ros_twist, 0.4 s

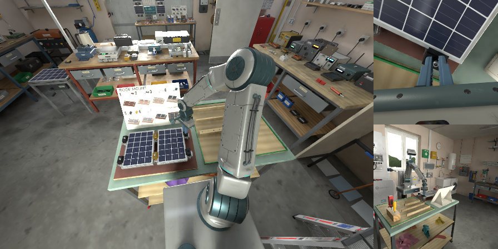R 488 65 103, -1 3 -100, 87 50 1, 9. Base. Camera 0 137 738, 64 -11 -76, -17 -99 0

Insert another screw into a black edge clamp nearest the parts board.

twist: {linear: {x: 0.002, y: 0.000, z: 0.005}, angular: {x: 0.00, y: -0.01, z: 0.00}}
gripper: {position: 0.023}
cmd_vel: {linear: {x: 0.000, y: 0.000}, angular: {z: 0.000}}
